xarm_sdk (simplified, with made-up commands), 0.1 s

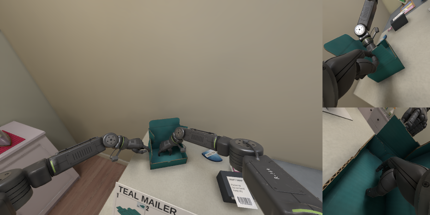R 544 -70 815, 0 0 -100, 2 100 0, 38, tips 13 5 105, 12 75 106, 5 36 62, -8 34 55, -18 31 46. L 517 66 898, 6 -26 -96, -20 94 -27, 0, tips 27 -66 79, 23 -80 104, 4 -34 54, -9 -31 49, -19 -32 46. Base. Camera 139 -6 1450, 83 -8 -55, -10 -100 0
right.set_servo_cartesian([543.9, -69.9, 814.7, 179.8, 0.3, 179.0])
right.set_gripper_position(397)
right.move_thumb(12.9, 5.2, 104.6)
right.move_index(12.5, 74.5, 105.9)
right.move_middle(5.3, 36.5, 62.0)
right.move_ring(-8.5, 34.1, 55.3)
right.move_little(-17.9, 31.5, 45.5)
left.set_servo_cartesian([516.9, 66.2, 897.5, -164.2, 0.2, -167.7])
left.set_gripper_position(0)
left.move_thumb(27.4, -65.8, 79.4)
left.move_index(22.9, -80.4, 104.1)
left.move_middle(4.2, -34.2, 53.5)
left.move_ring(-8.7, -31.3, 49.4)
left.move_little(-18.8, -31.9, 45.8)
base.move(0.0, 0.0, 0.0)

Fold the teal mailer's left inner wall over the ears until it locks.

right.set_servo_cartesian([543.3, -71.0, 807.8, 180.6, 0.1, 179.1])
right.set_gripper_position(393)
right.move_thumb(12.9, 6.8, 104.8)
right.move_index(13.2, 74.1, 106.4)
right.move_middle(5.3, 36.5, 62.1)
right.move_ring(-8.6, 34.1, 55.1)
right.move_little(-17.7, 31.5, 45.4)
left.set_servo_cartesian([516.9, 67.5, 893.8, -164.7, 0.2, -167.7])
left.move_thumb(26.8, -65.7, 79.3)
left.move_index(24.9, -98.4, 99.1)
left.move_middle(4.2, -33.9, 53.9)
left.move_ring(-8.7, -31.2, 49.3)
left.move_little(-18.7, -31.9, 45.8)
base.move(0.0, -0.1, 0.0)
